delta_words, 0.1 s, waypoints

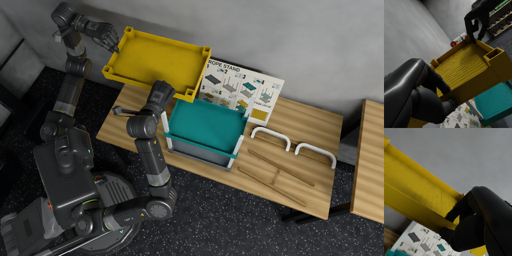R -102 853 529, 18 83 52, 29 -55 78, 0, tips 14 38 123, 17 52 124, 7 45 62, -10 43 56, -22 41 51. L -299 855 716, 52 83 -21, -78 56 27, 0, tips 15 -37 123, 17 -51 124, 7 -45 63, -10 -43 56, -22 -42 51. Base. Camera 1437, 0 91 41, 100 0 0

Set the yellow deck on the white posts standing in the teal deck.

R right 110 down 20 near 62 tipaway 1 cw 1 tipright 1 open 1t505528487i505475487m500500500r500500500l501499501 L right 109 down 18 near 63 tipaway 1 tipright 1 open 1t506471486i505524487m500500500r500500500l500500500
